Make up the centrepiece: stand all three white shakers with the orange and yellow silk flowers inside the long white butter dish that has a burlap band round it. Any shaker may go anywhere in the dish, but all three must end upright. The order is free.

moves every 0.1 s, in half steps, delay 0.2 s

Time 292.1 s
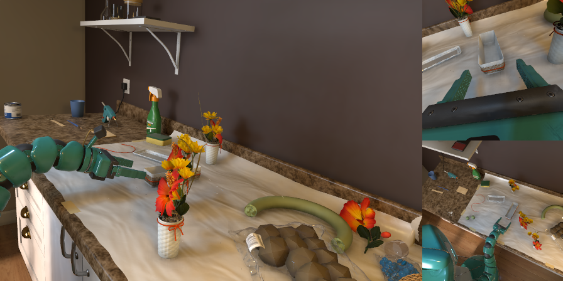C515 R456584467579531553555500417088e385598393

hold
hold
hold
hold
R510512512503496496495e511506492
R527522524503494492500e522506487
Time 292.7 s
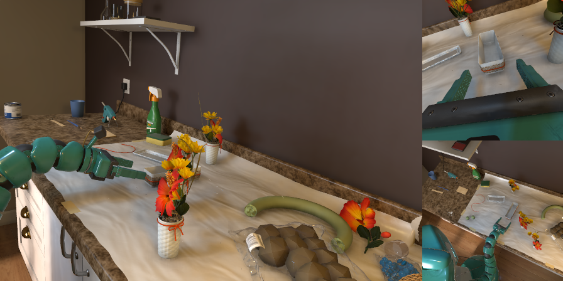C515 R456584467579531553555500417088e385598393

R541522535505494493500
R549520540505494495500
R539512534e524494514
R529504525503498496500e523486506
R512498512
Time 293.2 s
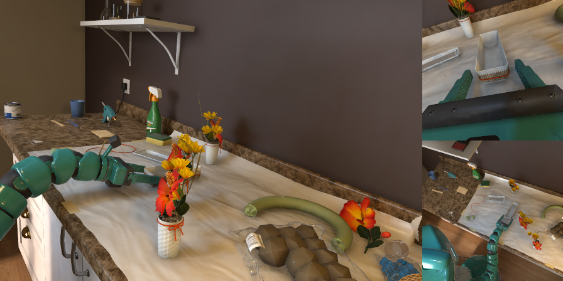C515 R466590475578526557559500419083e392598395

hold
R498498502
R498498502500500500465
hold
hold
hold
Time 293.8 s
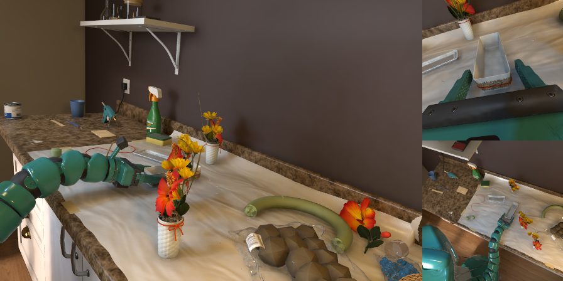C515 R468590476578525557559500419083e393597395

hold
hold
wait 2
R499484508
R497468520498500498500
R491462547496500497500
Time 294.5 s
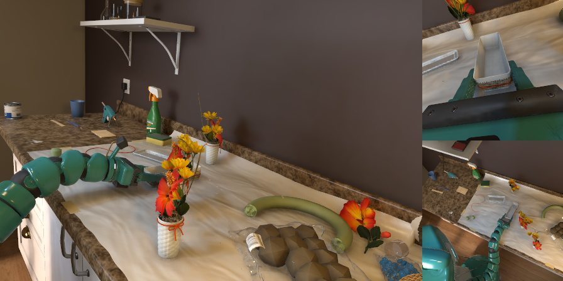C515 R468589477578525557559500419061e394596396

R487466571494502497500
R485472589494504497500
R482482594492506497500
R481488596492506497500
R483494597490506497500
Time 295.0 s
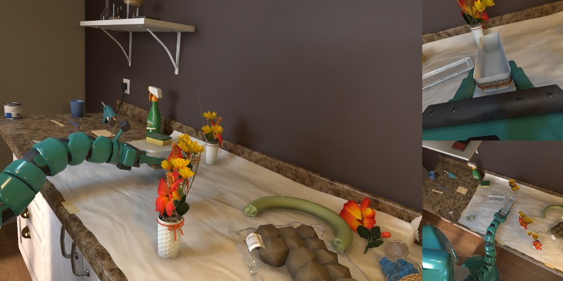C515 R466581495580525555558495418061e391589415

R485496597490506497500
R487498597490504497500
R496502592492504497500e464456606
R506506584492504497500e475452597
R512504571492502499500e492446578
